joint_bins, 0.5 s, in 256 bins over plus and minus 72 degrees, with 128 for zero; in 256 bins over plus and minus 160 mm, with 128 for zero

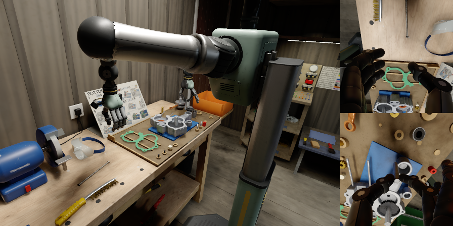R joints 103 50 -120 112 -69 0 -60, 472 -274 176, -1 0 -100, -86 -51 1, 6, tips 0 -12 144, 23 85 142, 0 12 146, -23 81 144. L joints 112 66 -120 114 -78 4 -44, 451 370 232, -1 0 -100, 100 -1 -1, 42, tips 0 31 144, 23 -30 146, 0 -29 146, -23 -29 146. Torso joints 918. Base. Camera -198 833 632, 54 -74 -40, -80 -60 4

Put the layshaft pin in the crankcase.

123 104 137 137 126 125 162 0 128 128 128 128 125 130 128 128 128 128 128 128 128 128 128 128 128 128 128 85 128 128 128 128 128 128 128 128 128 128 128 128 130 128 128 128
